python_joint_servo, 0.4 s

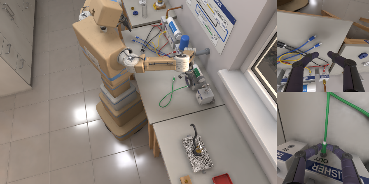R joints 99 47 -124 83 -74 -2 56, 390 -483 52, -6 -25 -97, 34 90 -26, 7, tips 0 -8 144, 0 15 145. L joints 108 46 -115 132 -70 -22 68, 387 282 131, 39 0 -92, 24 97 10, 23, tips 0 21 146, 0 -19 146. Torso joints 500. Base. Camera -371 -938 1328, 28 44 -85, 79 -62 -6
right.servo_j([1.725, 0.822, -2.164, 1.450, -1.286, -0.026, 0.983])
right.gripper.move(0.007)
right.move_thumb(0.000, -0.008, 0.144)
right.move_index(0.000, 0.015, 0.145)
left.servo_j([1.893, 0.797, -2.003, 2.297, -1.227, -0.383, 1.184])
left.gripper.move(0.023)
left.move_thumb(0.000, 0.021, 0.146)
left.move_index(0.000, -0.019, 0.146)
torso.move(0.500)
base.move(0.000, 0.000, 0.000)

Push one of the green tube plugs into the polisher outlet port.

right.servo_j([1.717, 0.802, -2.166, 1.403, -1.279, -0.013, 0.958])
right.gripper.move(0.000)
right.move_thumb(0.000, 0.024, 0.123)
right.move_index(0.000, -0.030, 0.111)
left.servo_j([1.892, 0.796, -2.003, 2.293, -1.225, -0.382, 1.182])
left.gripper.move(0.024)
left.move_index(0.000, -0.020, 0.146)
